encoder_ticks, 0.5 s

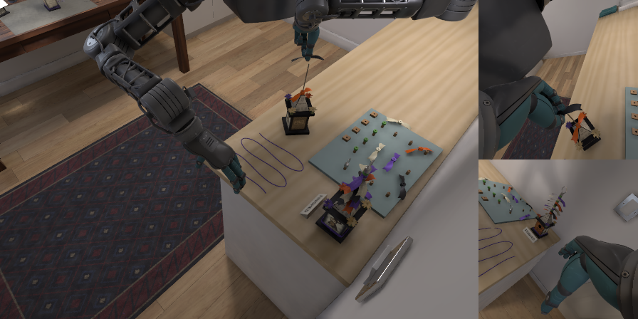R joints -24 56 23 122 76 -68 -26, 412 -385 1016, 1 0 -100, 78 63 0, 96, tips 15 -12 123, 21 106 124, 4 106 125, -13 107 122. L joints 87 7 -91 119 121 -99 -90, 190 -1 1108, 9 9 -99, 88 -46 4, 7, tips 14 -35 124, 24 -57 125, 6 -58 125, -10 -41 62. Torso joints 448. Base. Camera 815 -533 1612, -55 28 -79, 43 90 1
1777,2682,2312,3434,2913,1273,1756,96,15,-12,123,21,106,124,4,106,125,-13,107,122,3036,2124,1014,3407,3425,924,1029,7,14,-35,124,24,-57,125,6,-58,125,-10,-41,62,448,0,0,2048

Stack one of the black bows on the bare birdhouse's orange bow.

1777,2680,2309,3432,2910,1277,1754,96,15,-12,123,21,106,124,4,106,125,-13,107,122,2997,2123,998,3431,3402,897,885,0,15,-39,123,24,-56,125,7,-57,125,-10,-41,63,450,0,0,2048
